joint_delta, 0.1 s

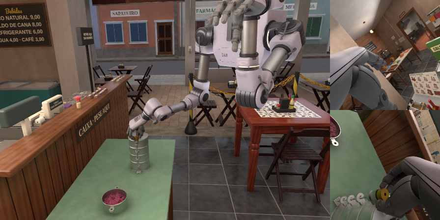R joints -6 8 93 -24 -61 27, 415 -410 1023, -14 -28 -95, 92 -40 -2, 23, tips 15 28 124, 22 66 125, 5 66 125, -12 42 56, -28 39 52. L joints 52 3 126 0 -106 0, 566 291 1588, 57 5 -82, -82 -2 -57, 96, tips 15 12 123, 26 -105 124, 5 -106 125, -16 -106 122, -40 -102 103. Torso joints 748. Base. Camera 1082 676 1601, -60 -74 -31, -77 64 -3

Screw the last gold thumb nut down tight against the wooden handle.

R440575566709605241501t500500500i500499500m500500499r500500501l500500500 L500499500499500499500 B500500500
